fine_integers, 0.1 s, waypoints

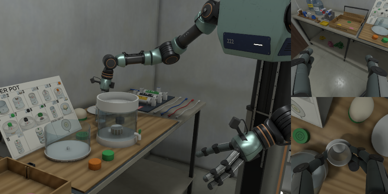R 465 -604 130, 14 -10 -99, -57 -82 0, 53, tips 0 -36 145, 12 32 147, -12 35 147. L 566 293 232, 71 -44 -55, -54 -84 -2, 126, tips 0 75 145, 12 -74 147, -12 -74 147. Base. Camera 1075 787 597, -52 -81 -27, -85 52 5
46510,-60388,12995,29419,-9116,2521,5280,0,-3604,14527,1152,3233,14664,-1151,3538,14674,56556,29332,23166,24570,-7321,13397,12610,0,7514,14544,1151,-7408,14653,-1152,-7408,14653,0,0,0

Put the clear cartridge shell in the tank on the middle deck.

46374,-60439,15713,29377,-9304,2588,3832,0,-1725,14133,1151,1631,14357,-1151,2041,14445,56469,29341,23203,24560,-7318,13407,12610,0,7516,14544,1151,-7410,14652,-1152,-7410,14652,7,-1,2
